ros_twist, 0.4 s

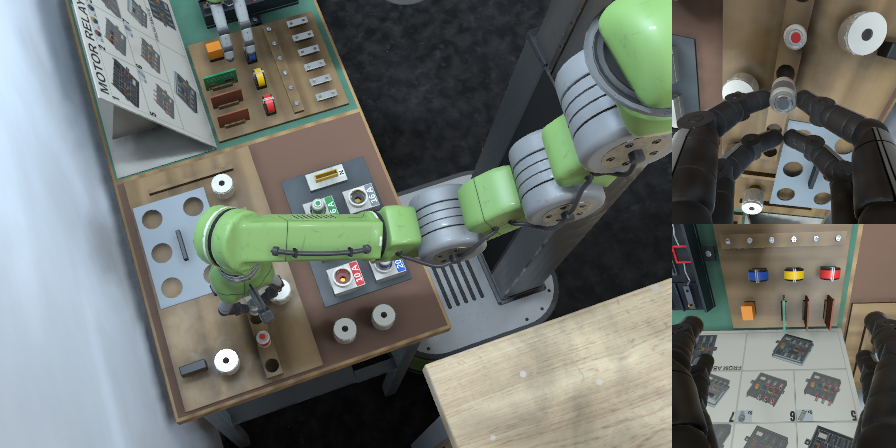R 415 -330 208, 0 0 -100, 0 100 0, 126, tips 18 -74 147, 18 74 147, -18 74 147, -18 -74 147. L 525 120 105, 1 0 -100, 99 17 1, 17, tips 19 16 147, 18 -17 146, -18 -8 144, -18 7 144. Base. Camera 513 488 1261, -13 -35 -93, -94 33 1

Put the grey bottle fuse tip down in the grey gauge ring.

right_twist: {linear: {x: 0.000, y: 0.000, z: 0.000}, angular: {x: 0.00, y: 0.00, z: 0.00}}
right_gripper: {position: 0.126}
right_thumb: {thumb_x: 0.000, thumb_y: 0.000, thumb_z: 0.000}
right_index: {index_x: 0.000, index_y: 0.000, index_z: 0.000}
right_middle: {middle_x: 0.000, middle_y: 0.000, middle_z: 0.000}
right_ring: {ring_x: 0.000, ring_y: 0.000, ring_z: 0.000}
left_twist: {linear: {x: -0.196, y: -0.126, z: 0.045}, angular: {x: 0.00, y: 0.00, z: 0.00}}
left_gripper: {position: 0.002}
left_thumb: {thumb_x: 0.000, thumb_y: 0.000, thumb_z: 0.000}
left_index: {index_x: 0.000, index_y: 0.000, index_z: 0.000}
left_middle: {middle_x: 0.000, middle_y: 0.000, middle_z: 0.000}
left_ring: {ring_x: 0.000, ring_y: 0.000, ring_z: 0.000}
cmd_vel: {linear: {x: 0.000, y: 0.000}, angular: {z: 0.000}}
